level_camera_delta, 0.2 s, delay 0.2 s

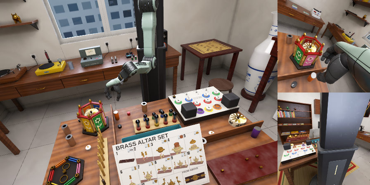R -238 595 833, -12 99 -6, -91 -9 41, 47, tips 20 23 149, 31 89 150, 8 89 150, -13 49 79. Base. Camera 818, -6 56 82, 99 10 0

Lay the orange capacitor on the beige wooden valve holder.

R481518519496525500501t500500500i500500500m500500500r501499501
